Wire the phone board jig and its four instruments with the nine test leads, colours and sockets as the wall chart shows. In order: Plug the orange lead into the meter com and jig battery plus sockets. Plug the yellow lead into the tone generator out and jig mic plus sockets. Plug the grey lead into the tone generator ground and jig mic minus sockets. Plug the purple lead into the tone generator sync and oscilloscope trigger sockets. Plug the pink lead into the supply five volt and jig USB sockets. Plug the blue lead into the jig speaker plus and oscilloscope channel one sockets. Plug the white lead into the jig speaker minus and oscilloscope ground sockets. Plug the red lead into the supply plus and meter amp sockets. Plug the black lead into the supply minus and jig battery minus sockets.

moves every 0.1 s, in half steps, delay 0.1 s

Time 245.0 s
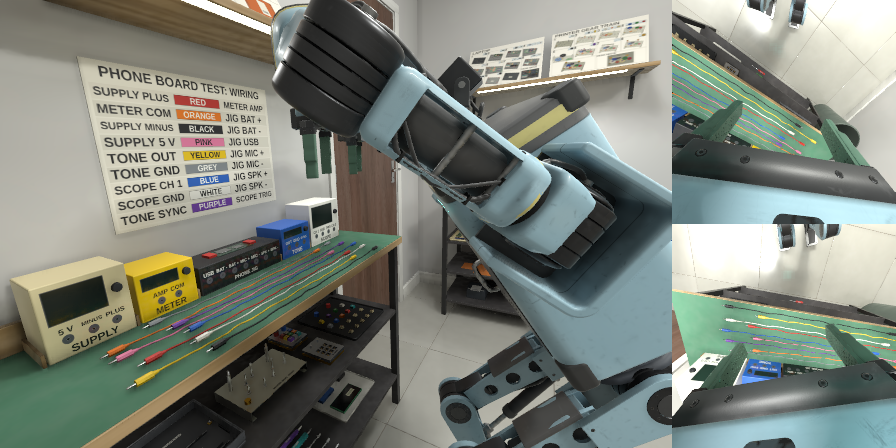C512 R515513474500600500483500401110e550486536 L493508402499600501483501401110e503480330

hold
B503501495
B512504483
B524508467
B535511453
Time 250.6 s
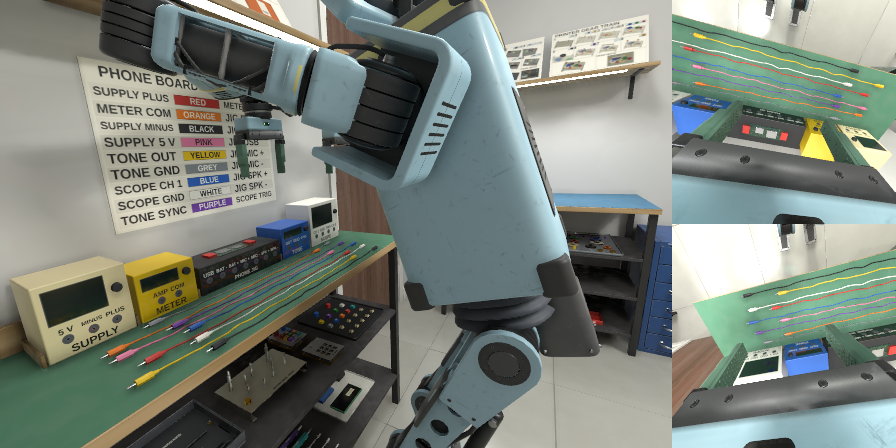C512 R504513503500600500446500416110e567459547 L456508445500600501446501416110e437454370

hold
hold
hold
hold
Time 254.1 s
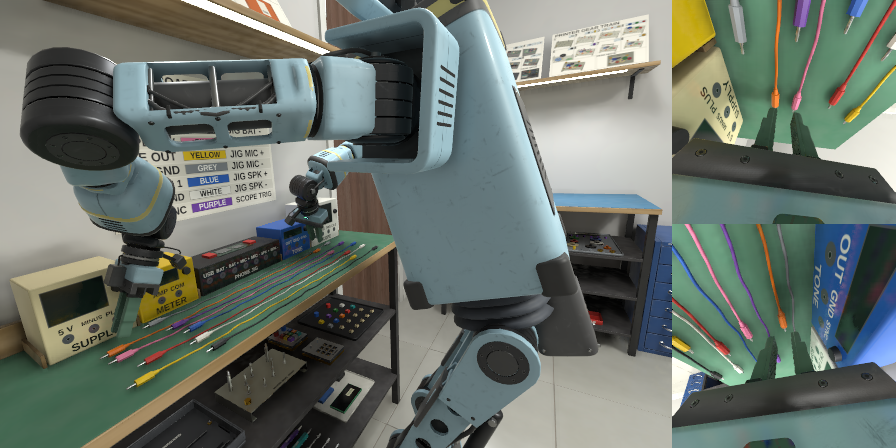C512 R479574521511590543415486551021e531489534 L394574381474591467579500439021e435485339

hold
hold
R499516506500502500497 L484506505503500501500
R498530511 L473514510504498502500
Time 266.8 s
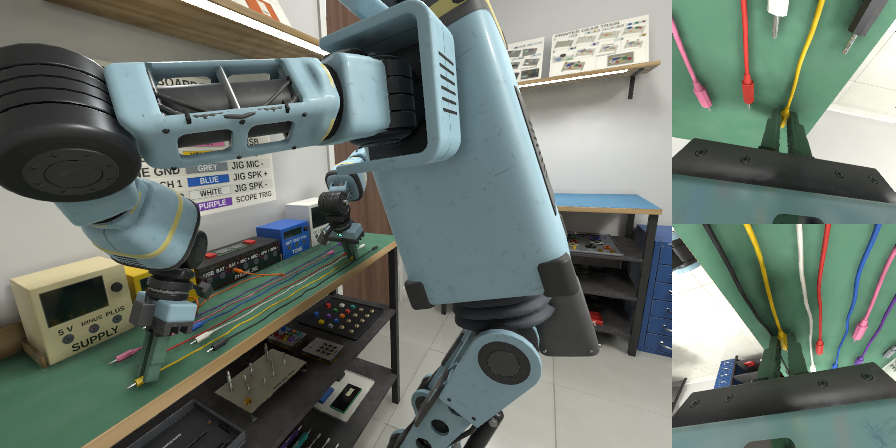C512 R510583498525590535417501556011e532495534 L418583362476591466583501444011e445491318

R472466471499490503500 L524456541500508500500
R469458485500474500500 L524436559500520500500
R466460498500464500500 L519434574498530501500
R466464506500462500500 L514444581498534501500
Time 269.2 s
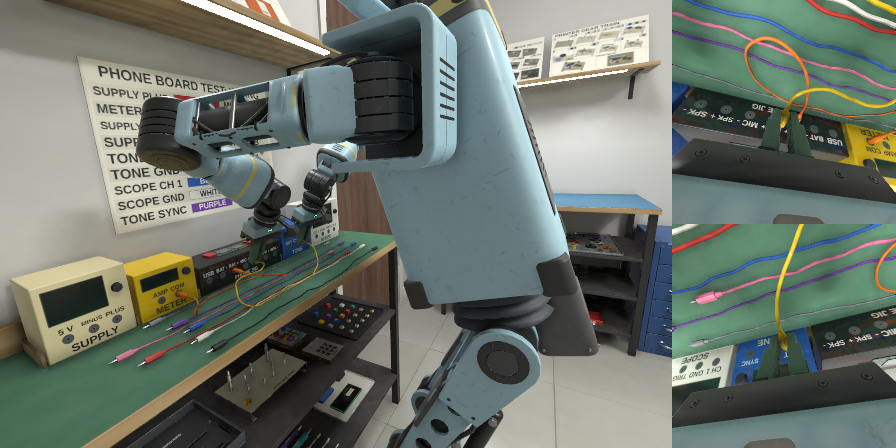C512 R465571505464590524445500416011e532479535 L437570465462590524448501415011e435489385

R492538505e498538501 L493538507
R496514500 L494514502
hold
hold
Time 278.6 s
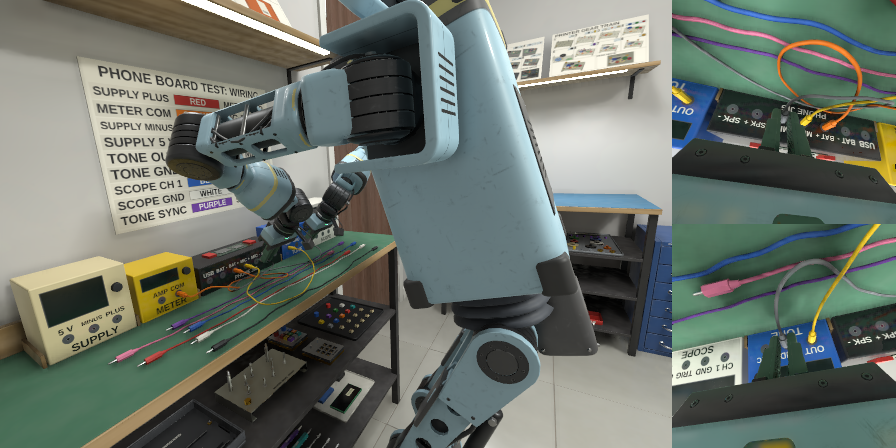C512 R470576514447577535445500416011e542489541 L442574474445576535447500415011e439495396

hold
hold
L499500498
hold
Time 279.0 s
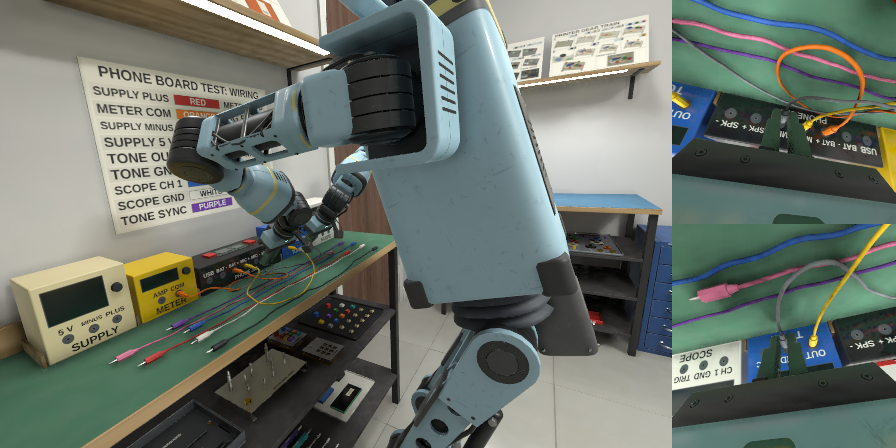C512 R470576514447577535445500416011e542489541 L442574474446576535447501415011e439495396

hold
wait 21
R497500502 L498500501498500501500
R492500503 L495500503
R491500504 L490500507
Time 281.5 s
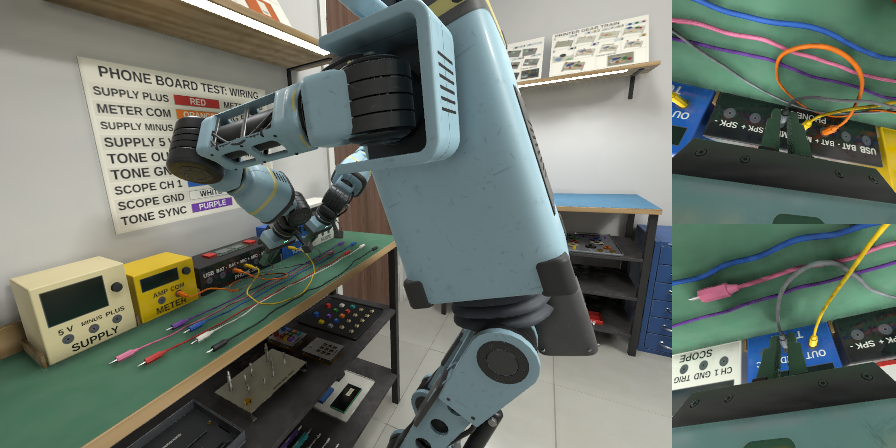C512 R469576515447577535445500416011e541489541 L441574474445576535447500415011e439495396

R490500507 L488500508
R487500509 L487500509
R488500508 L485500510
R492500505
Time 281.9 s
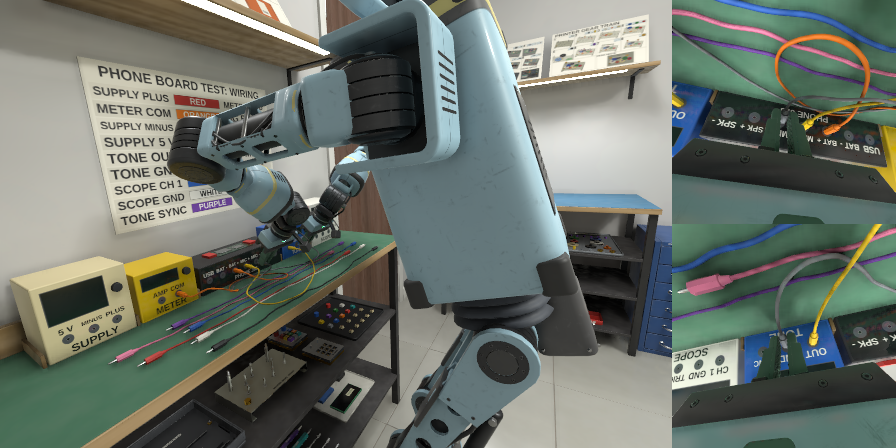C512 R467576516447577535445500416011e541489540 L440574475446577534447500415011e440495396

hold
hold
L485498510
hold
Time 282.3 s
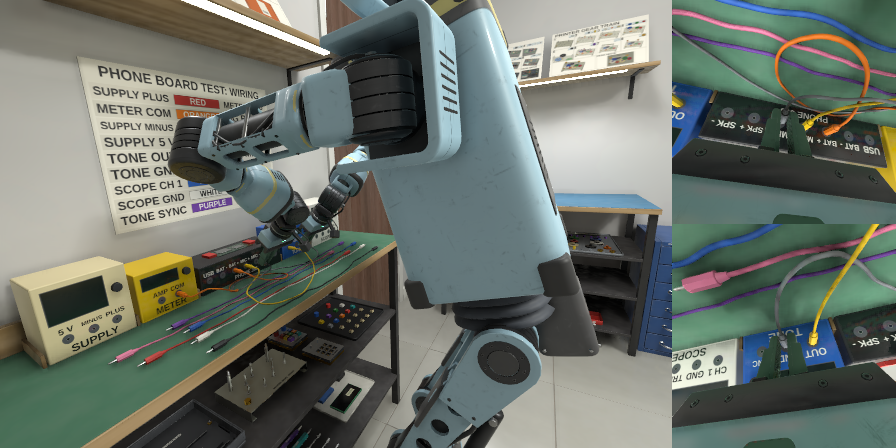C512 R467576516447578534445500416011e541489540 L440574475447578533447500415011e440495396

hold
hold
R494500506
R491500508
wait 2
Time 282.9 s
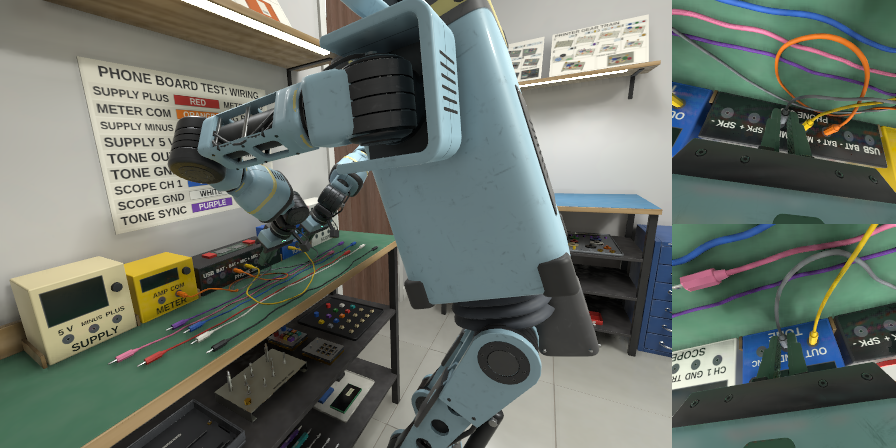C512 R467576516447578534445500416011e541489540 L440574475447578533447500415011e440495396

hold
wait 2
L487498509
L493498504
L502498499
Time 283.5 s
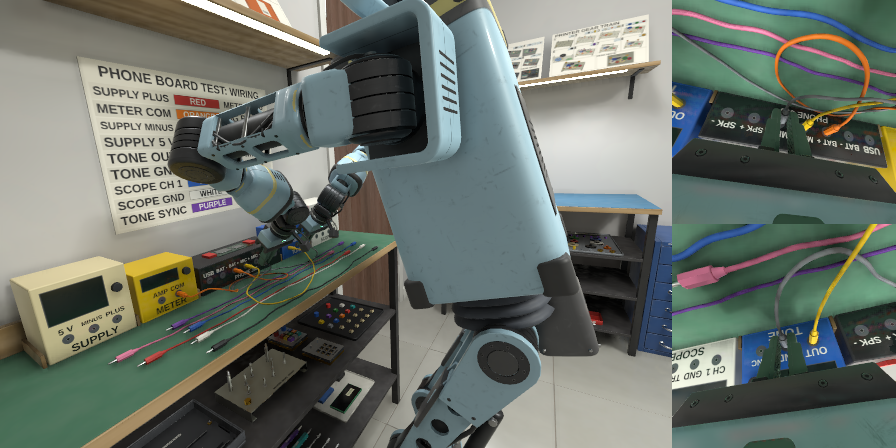C512 R466576516447578534445500416011e541489540 L440574475447578533447500415011e440495396

L503498498504500507500
L503500498505500508500
L498500504
L491500508501500502500
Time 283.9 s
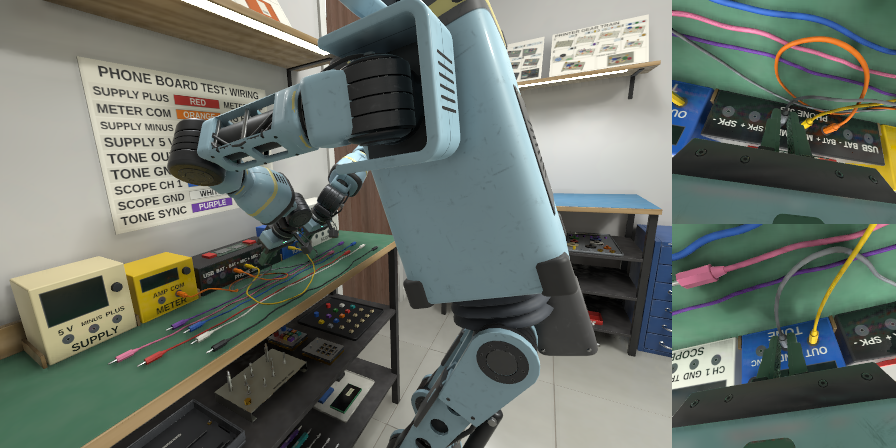C512 R466576517447578534445500416011e541489540 L441574475443574536447500415011e440496396

L492498505
hold
hold
L493498504
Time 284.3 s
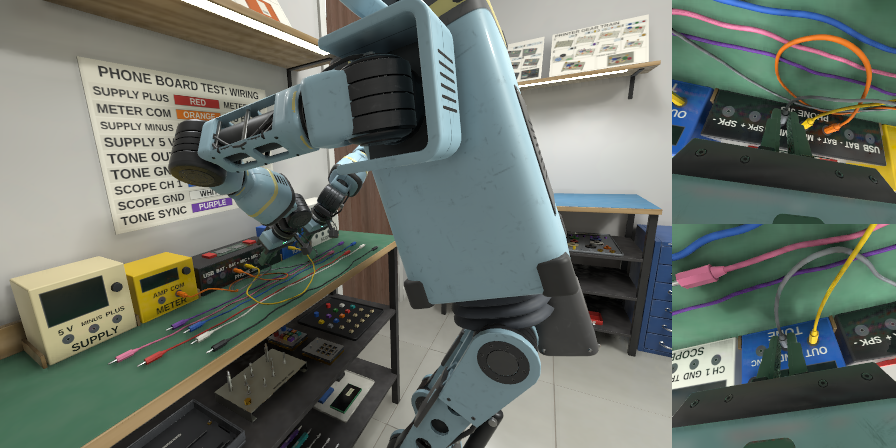C512 R466576517447578534445500416011e541489540 L440574475443574536447500415011e440496396

hold
L495498503
L500498500e500494504
L502500499498500497500
L503502498491500487500
L500502500490500485500
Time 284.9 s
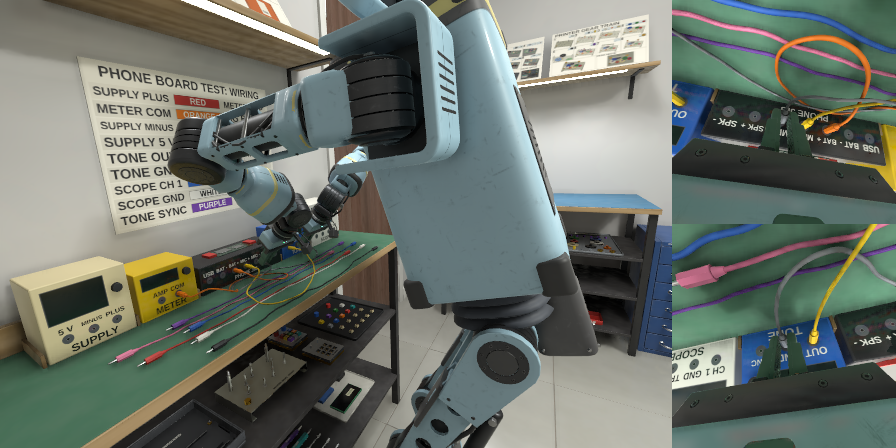C512 R466576517447578534445500416011e541489540 L441574475446577534447500415011e439495396

L492502505
L492502505
hold
L493498504
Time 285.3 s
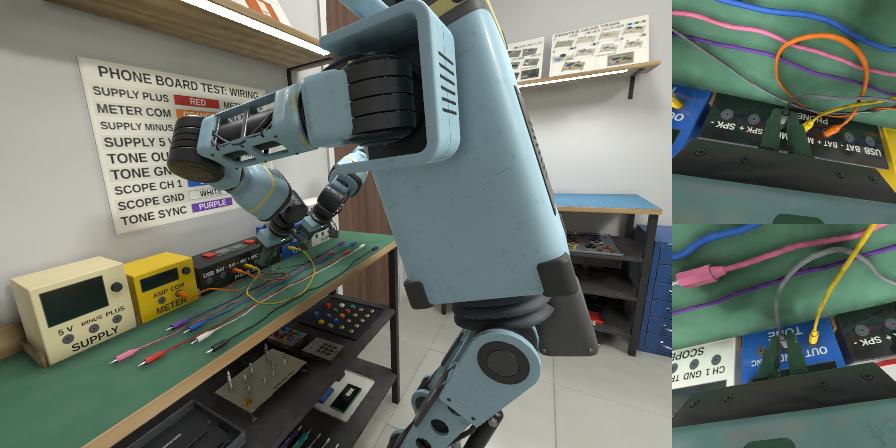C512 R466576517447578534445500416011e541489540 L440574475449580532447500415011e439494396

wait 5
L498498501
L502498499
L503500498507500510500
L503500498512500518500
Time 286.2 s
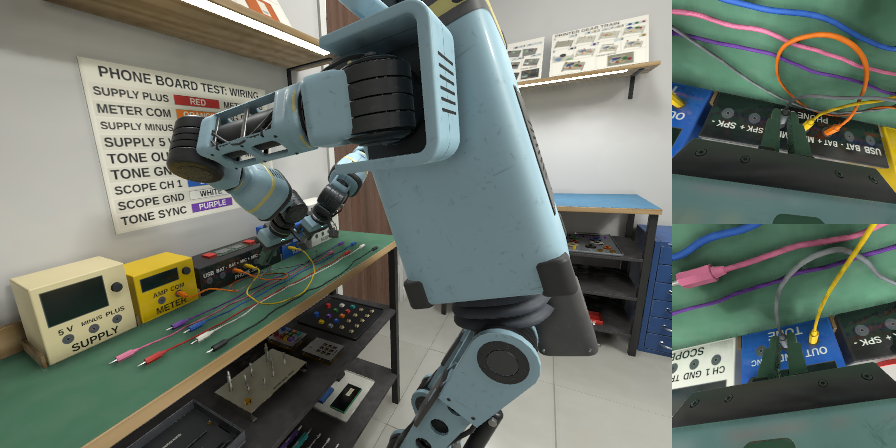C512 R466576517447578534445500416011e541489540 L440574475448579533447500415011e439495396

L504500500514500522500e505512508
L501498502513500520500
L496498505509500513500
L490500507
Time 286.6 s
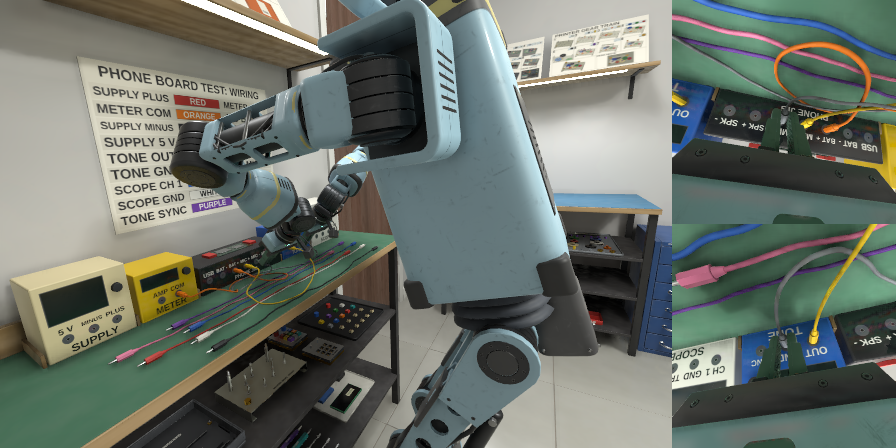C512 R466576517447578534445500416011e541489540 L441574475438568539447500415011e440497397

hold
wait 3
L495498503
R497500502 L492498505
L488498508
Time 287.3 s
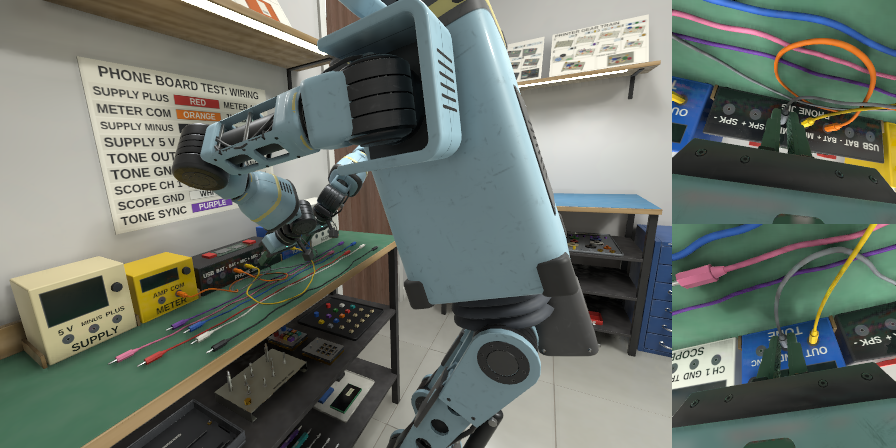C512 R466576517447578534445500416011e541489540 L440574475437566540447500415011e440498397

R492500505 L483498511
R488500508 L480498513
R485500510 L476496515
R482500512 L475496516
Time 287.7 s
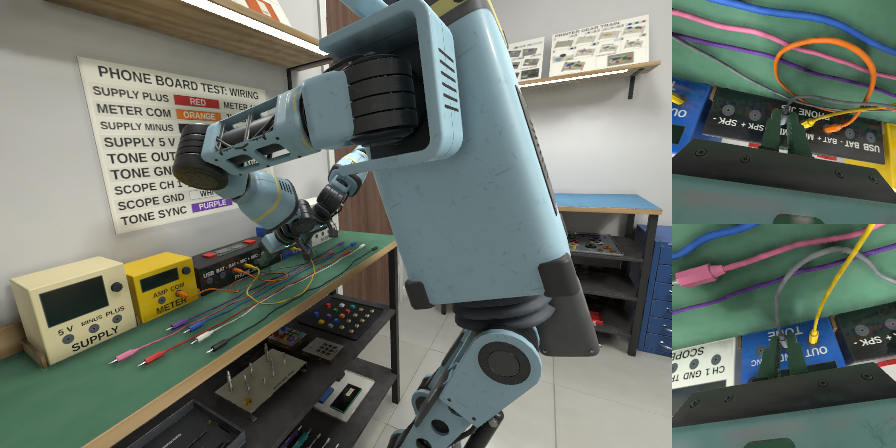C512 R466576517448578534445500416011e540489540 L439575476438568539447500415011e441498397

R479500516 L471494518
R478500517 L475496516
R482500512 L477496512
hold
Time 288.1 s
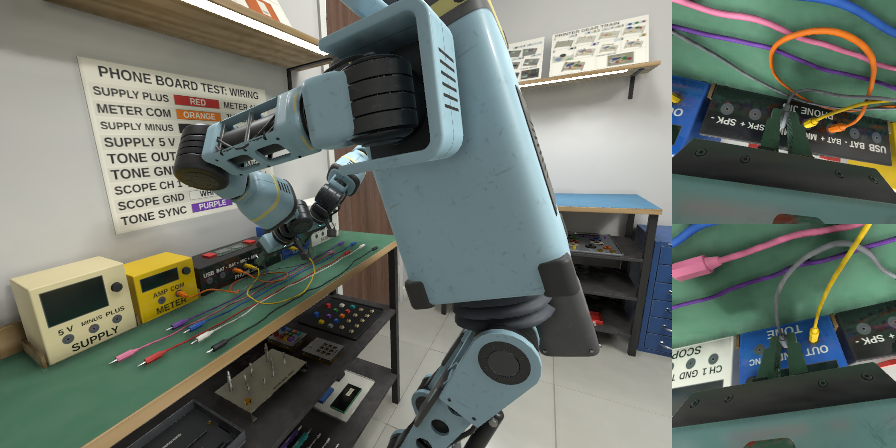C512 R465576517448579534445500416011e540489540 L438574477437567540446500416011e441498398

hold
hold
R486500511504500507500 L484498508503500505500
R489500509505500508500 L485500507504500507500e500500504
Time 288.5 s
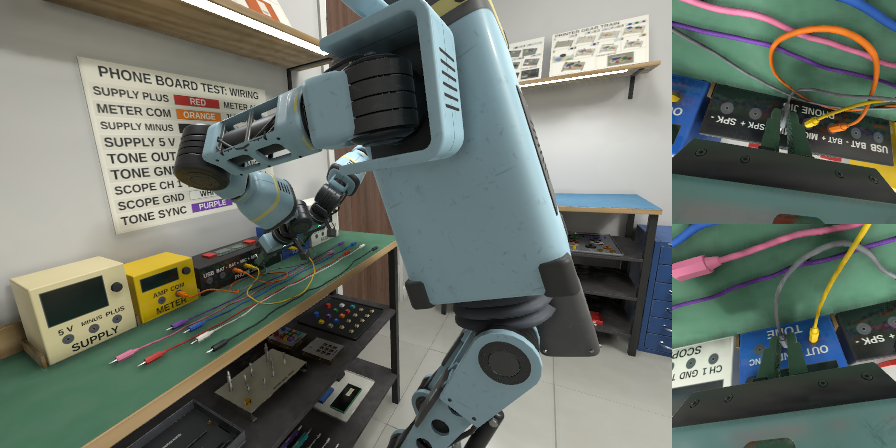C512 R465576517448579534445500416011e540489540 L437574477437567540446500416011e441498397

R488500510502500503500 L483500506501498502500e500494504
R486498511498500497500 L481498507496498493500
R483498514 L479496509
R481500515505500508500 L478498510504498507500
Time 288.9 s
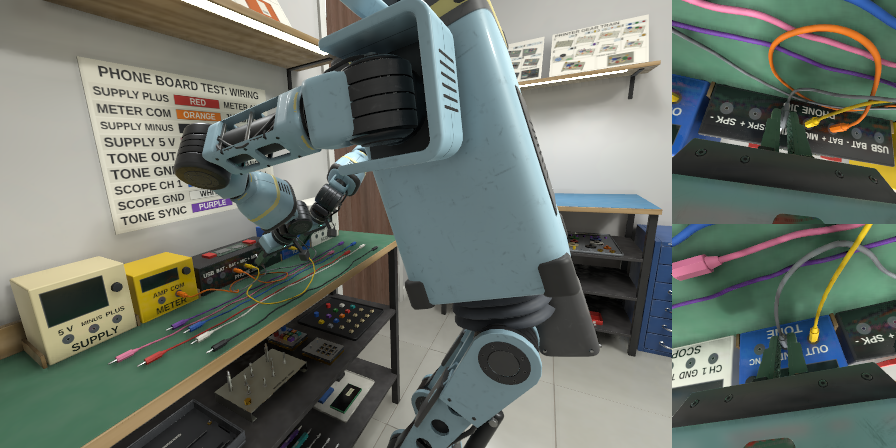C512 R465576518449579533445500416011e540488540 L437574478438568539446500416011e441497398

R480500513 L478498510
R478500514501500502500 L478498510500500500500
R476498515499500498500 L478496510498500497500
R475498516502500503500 L478496510
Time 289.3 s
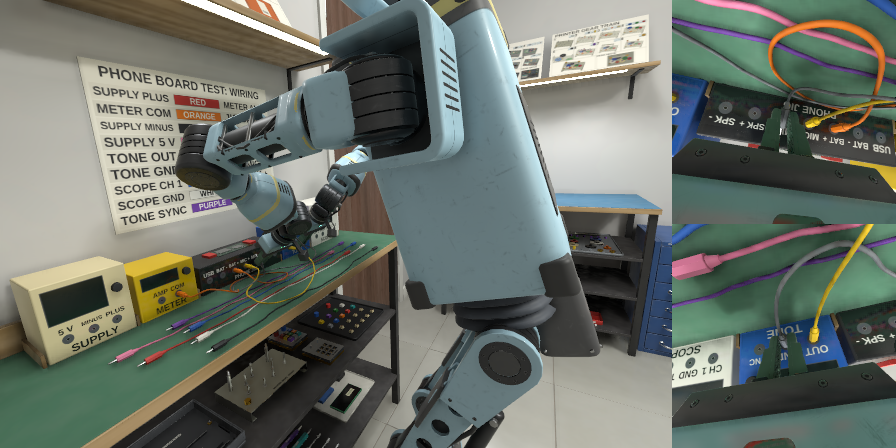C512 R465576518448579534446500416011e540488540 L436575478437567540446500416011e441498398

L479498511502498503500
R475498516
hold
hold
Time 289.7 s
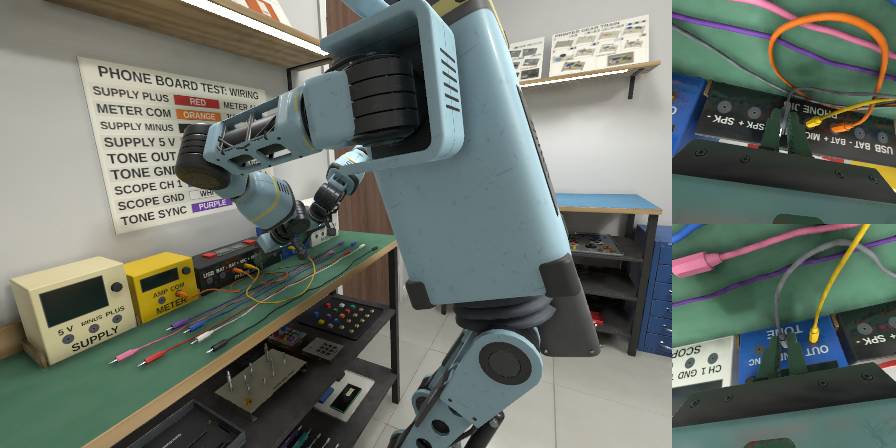C512 R465576518449580533446500416011e540488540 L436574478437567540447500415011e441498398

hold
L501496494
L520492483500502500500e496490493
L538492473497510495500e490482485
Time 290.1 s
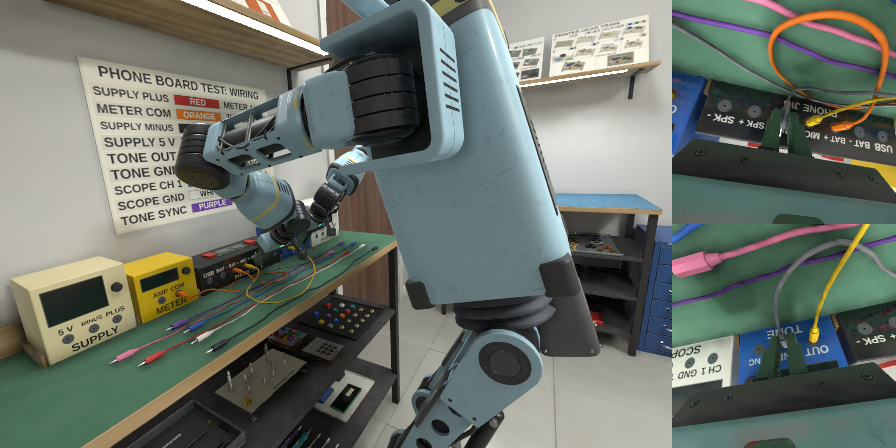C512 R464576518449580533446500416011e540488540 L437573477436566540447500416011e440497397

L540484470495518492500e484474472
L531490470493526490500e481470463
L521500474491532489500
L520504475488534489500
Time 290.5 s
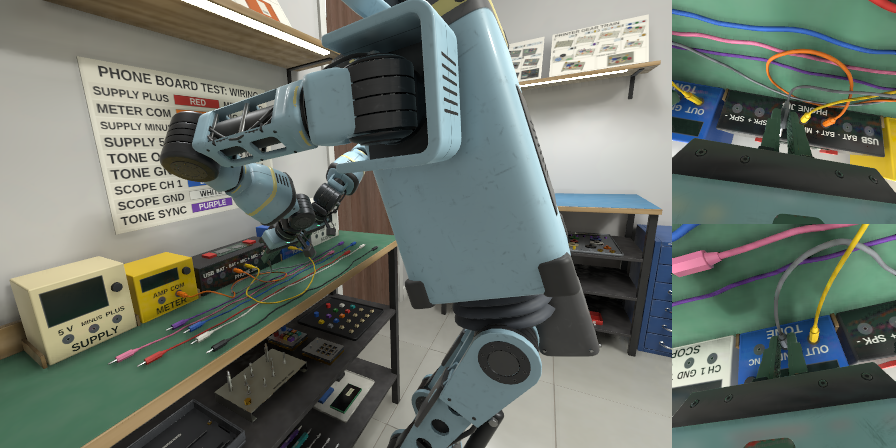C512 R464576518449580533446500416011e540488540 L444571472445570546436500423011e437493392

L519502478488534489500
L519502478488532489500
L519502478489532490500
L518502476487534491500e492482465
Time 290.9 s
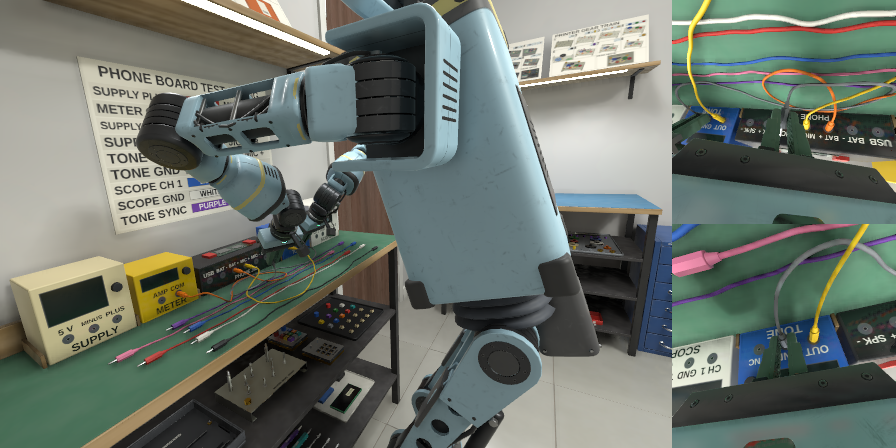C512 R464576518449580533446500416011e540488540 L450571465465578551417500444011e434485383

L518502476486534493500e492490465
L518502479486534493500e493488471
L519502478486534493500e495488474
L519502478487532494500e498490478
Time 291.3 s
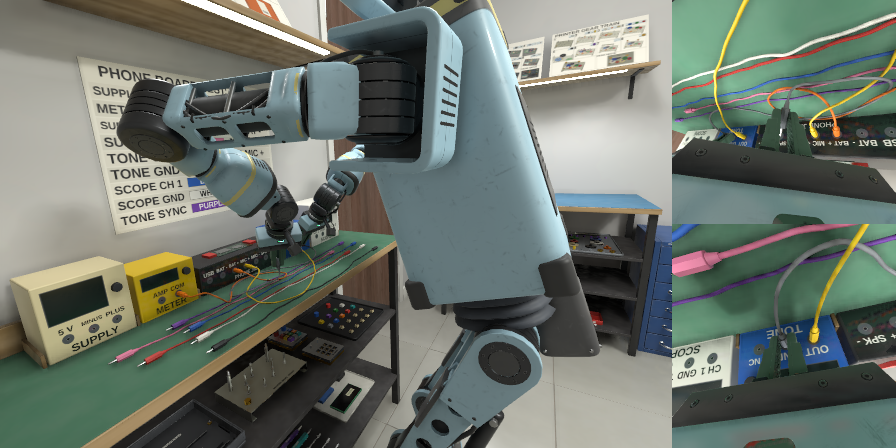C512 R464576518449580533446500416011e540488540 L455571460482585549405499468011e433483376

L519502478486532497500e499492487
L518504476484534498500e499488491
L518502476484534498500e499490491
L519502478484534498500e501490497
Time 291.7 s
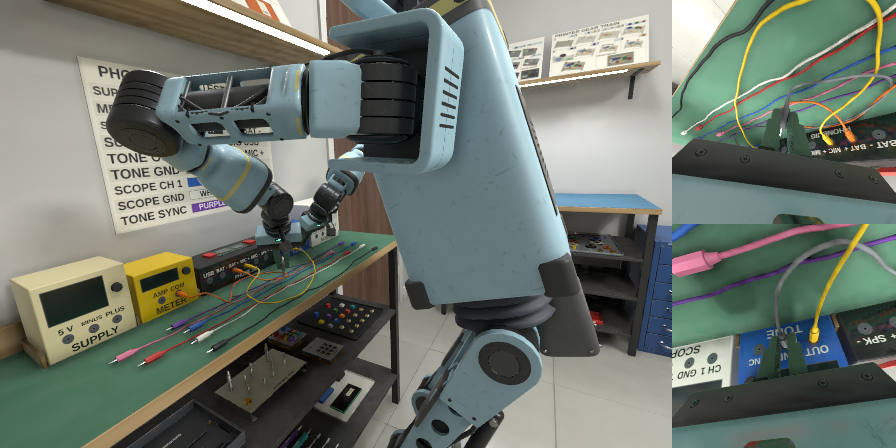C512 R464576518449580533446500416011e540488540 L459571455494590544401499489011e432481374

L519504478486534500500e500496500
L516504477485534503500e500490504
L518504476485534503500e502494506
L519510478485534503500e501506509
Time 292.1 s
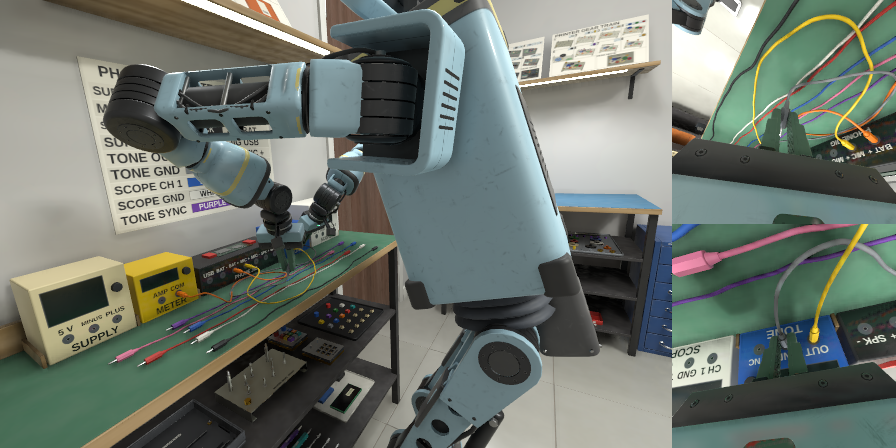C512 R464576518449580533446500416011e540488540 L465572449504595532402498518011e432479373

L518522479487530501500e500512512
L510534486491520501500
L505540492494512502500
L501542497
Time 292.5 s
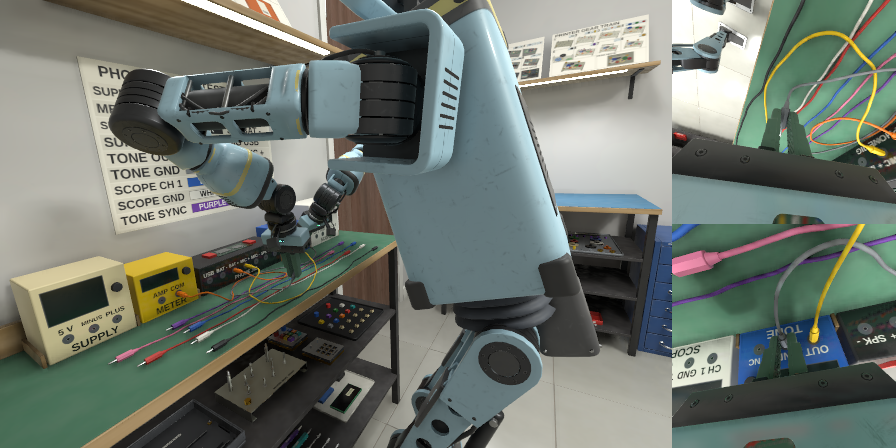C512 R464576518449580533446500416011e540488540 L469577445508597523407499537011e433483376

L497536502500502500515e501534502
L497522502e500526496
hold
L497502502
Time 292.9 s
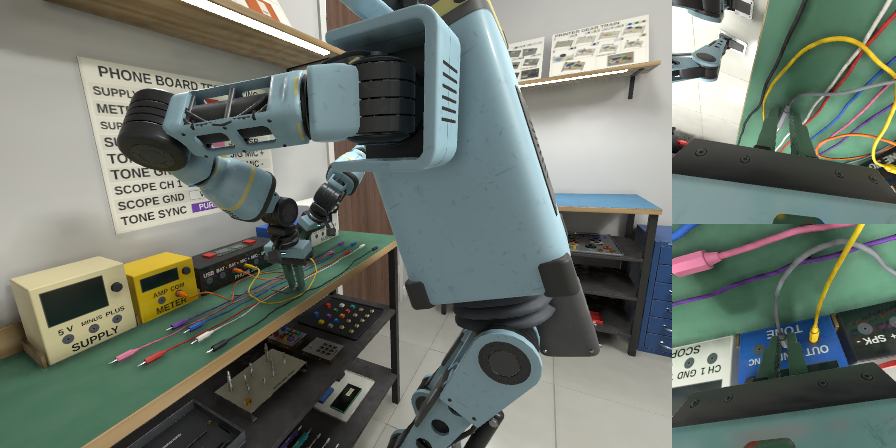C512 R464576518449580533446500416011e540488540 L469583445508597522408499538025e433488377

L497500502
L497490502
L497478502500500500496
L497470502
